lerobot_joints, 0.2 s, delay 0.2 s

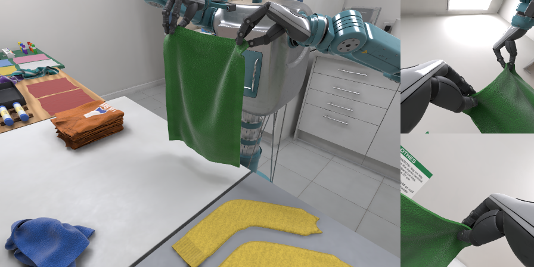R joints 118 10 -86 110 38 -98 93, 511 40 1264, 62 3 -78, 78 3 62, 0, tips 14 36 125, 21 50 125, 4 49 126. L joints 16 78 7 123 128 -21 -35, 472 250 1260, 58 -61 -54, -39 38 -84, 0, tips 15 -36 125, 22 -50 126, 4 -49 125. Torso joints 331. Base. Camera 928 590 1364, -58 -61 -54, -72 69 0
{"right_j1.pos": 118.2, "right_j2.pos": 9.6, "right_j3.pos": -86.4, "right_j4.pos": 110.5, "right_j5.pos": 37.8, "right_j6.pos": -98.3, "right_j7.pos": 93.4, "right_grip.pos": 0, "right_thumb_x.pos": 14.2, "right_thumb_y.pos": 36.4, "right_thumb_z.pos": 124.9, "right_index_x.pos": 20.9, "right_index_y.pos": 49.7, "right_index_z.pos": 125.5, "right_middle_x.pos": 4.0, "right_middle_y.pos": 49.3, "right_middle_z.pos": 126.2, "left_j1.pos": 16.2, "left_j2.pos": 78.4, "left_j3.pos": 7.5, "left_j4.pos": 122.7, "left_j5.pos": 128.4, "left_j6.pos": -21.2, "left_j7.pos": -35.0, "left_grip.pos": 0, "left_thumb_x.pos": 14.9, "left_thumb_y.pos": -36.1, "left_thumb_z.pos": 125.0, "left_index_x.pos": 21.9, "left_index_y.pos": -49.8, "left_index_z.pos": 125.5, "left_middle_x.pos": 3.9, "left_middle_y.pos": -48.9, "left_middle_z.pos": 125.5, "t1.pos": 331.0, "forward.pos": 0.0, "left.pos": 0.0, "turn_left.pos": 0.0}

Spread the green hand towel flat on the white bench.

{"right_j1.pos": 117.6, "right_j2.pos": 13.8, "right_j3.pos": -88.2, "right_j4.pos": 108.2, "right_j5.pos": 36.2, "right_j6.pos": -91.4, "right_j7.pos": 90.8, "right_grip.pos": 0, "right_thumb_x.pos": 16.4, "right_thumb_y.pos": 51.0, "right_thumb_z.pos": 120.1, "right_index_x.pos": 19.9, "right_index_y.pos": 40.8, "right_index_z.pos": 122.4, "right_middle_x.pos": 4.1, "right_middle_y.pos": 45.2, "right_middle_z.pos": 123.7, "left_j1.pos": 52.7, "left_j2.pos": 79.0, "left_j3.pos": -30.8, "left_j4.pos": 120.6, "left_j5.pos": 105.8, "left_j6.pos": -15.5, "left_j7.pos": -12.1, "left_grip.pos": 0, "left_thumb_x.pos": 16.2, "left_thumb_y.pos": -50.4, "left_thumb_z.pos": 120.5, "left_index_x.pos": 20.5, "left_index_y.pos": -39.7, "left_index_z.pos": 121.5, "left_middle_x.pos": 4.3, "left_middle_y.pos": -45.5, "left_middle_z.pos": 123.7, "t1.pos": 330.8, "forward.pos": 0.0, "left.pos": 0.0, "turn_left.pos": 0.0}
